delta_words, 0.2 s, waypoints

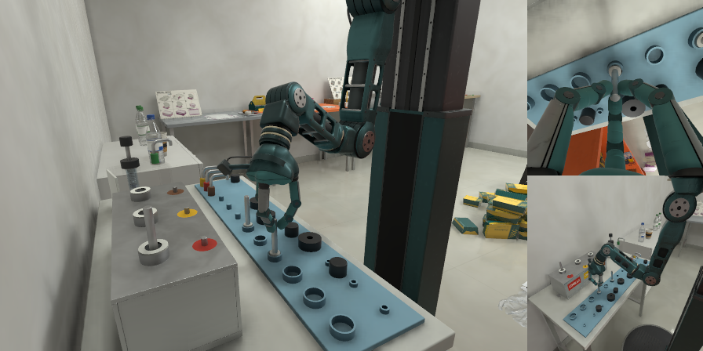R 11 281 551, 0 100 0, 43 0 90, 9, tips 0 -12 153, 11 6 154, -11 7 153. Base. Camera 376, -1 31 95, 100 4 0

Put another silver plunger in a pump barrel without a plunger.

R right 0 close 9t500516491i480488486m520488486 B500500500
